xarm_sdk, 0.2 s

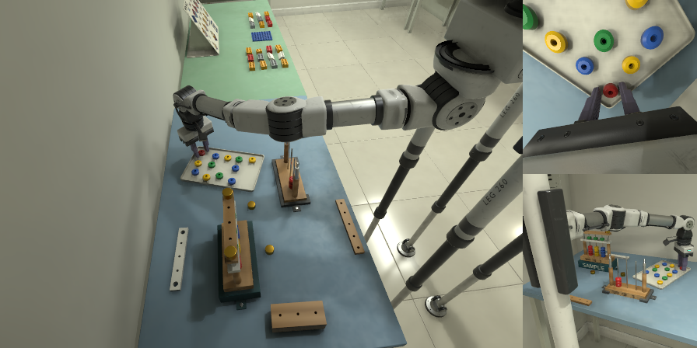R 860 -278 821, 0 -2 -100, 82 58 -1, 33. Base. Camera 706 490 1521, -5 -66 -75, -99 12 -4
arm.set_servo_cartesian([860.4, -277.8, 821.4, -179.2, 0.6, 125.2])
arm.set_gripper_position(255)
base.move(0.0, 0.0, 0.0)

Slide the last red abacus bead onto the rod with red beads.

arm.set_servo_cartesian([860.3, -277.8, 821.3, -179.3, 0.6, 125.2])
arm.set_gripper_position(162)
